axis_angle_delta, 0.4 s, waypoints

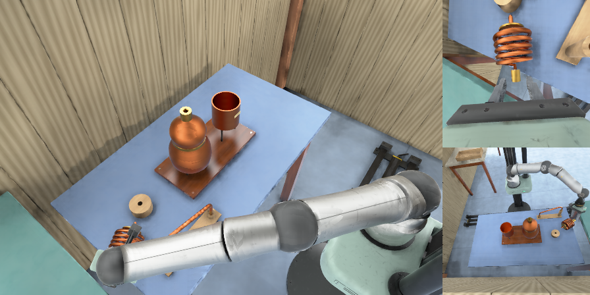R 558 556 825, 39 -4 -92, -84 -42 -34, 44. Camera 178 600 1672, 38 -50 -78, -79 -61 1

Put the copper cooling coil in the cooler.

position: 2.0 -0.3 -4.1; rotation: 0.80 -0.22 -0.56 0.2
